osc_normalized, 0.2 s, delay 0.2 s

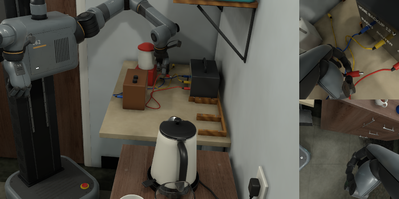R 335 -277 216, -55 -19 -82, 83 4 -56, 0, tips 17 39 107, 24 50 109, 6 44 69, -13 41 61. L 381 456 81, 30 -25 -92, 56 -73 38, 0, tips 18 -34 107, 25 -55 109, 6 -45 63, -14 -43 57. Base. Camera 1414 -731 798, -61 64 -48, 71 71 5

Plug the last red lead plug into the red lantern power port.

[0.003, 0.010, -0.001, 0.000, 0.000, 0.000, 1.00, 0.000, 0.000, 0.000, 0.000, 0.000, 0.000, 0.000, 0.000, 0.000, 0.000, 0.000, 0.000, 0.029, -0.026, -0.003, 0.000, 0.001, -0.011, 1.00, 0.000, 0.000, 0.000, 0.000, 0.000, 0.000, 0.000, 0.000, 0.000, 0.000, 0.000, 0.000, 0.000, 0.000, 0.020]
